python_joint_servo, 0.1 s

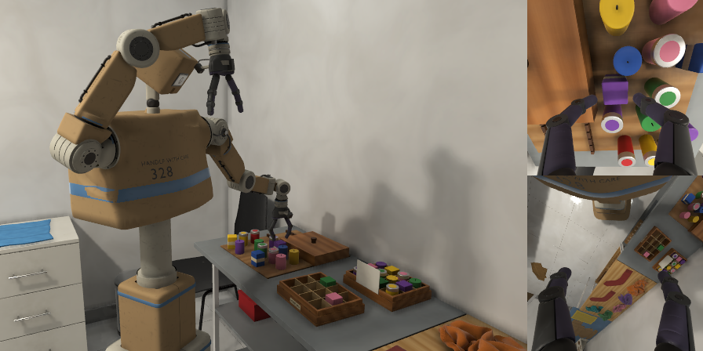R joints 161 -19 -126 52 59 103 -157, 239 57 709, 14 0 -99, 0 100 0, 126, tips 0 -74 146, 0 74 147. L joints -2 37 83 44 -36 -79 14, 77 726 91, 0 0 -100, -47 -88 0, 53, tips 0 35 146, 0 -35 146. Torso joints 680. Base. Camera 947 -972 781, -48 85 -21, 87 50 1
right.servo_j([2.807, -0.330, -2.197, 0.906, 1.022, 1.806, -2.734])
right.gripper.move(0.126)
right.move_thumb(0.000, -0.074, 0.146)
right.move_index(0.000, 0.074, 0.147)
left.servo_j([-0.034, 0.653, 1.449, 0.773, -0.633, -1.381, 0.237])
left.gripper.move(0.053)
left.move_thumb(0.000, 0.035, 0.146)
left.move_index(0.000, -0.035, 0.146)
torso.move(0.680)
base.move(0.000, 0.000, 0.000)

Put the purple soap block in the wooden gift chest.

left.servo_j([-0.036, 0.655, 1.441, 0.758, -0.623, -1.365, 0.232])
